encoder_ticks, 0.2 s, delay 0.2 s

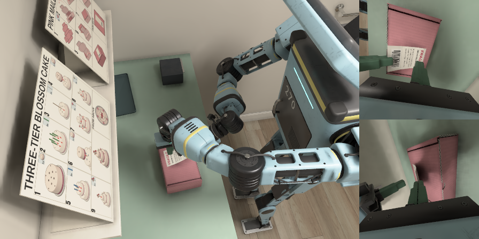R joints 50 20 -76 112 -5 -84 -18, 457 -14 126, 81 12 -58, -58 -7 -81, 0. L joints 95 2 -104 58 94 -76 -27, 537 5 146, 4 1 -100, 99 12 4, 0. Torso joints 519. Base. Camera 558 560 1184, -6 -56 -83, -99 12 0
2612,2275,1185,3325,1993,1097,1848,0,3127,2070,860,2710,3115,1184,1741,0,519,0,0,2048

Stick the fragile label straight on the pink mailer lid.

2594,2283,1175,3312,1973,1121,1859,0,3080,2034,856,2637,3096,1208,1712,0,519,0,0,2048
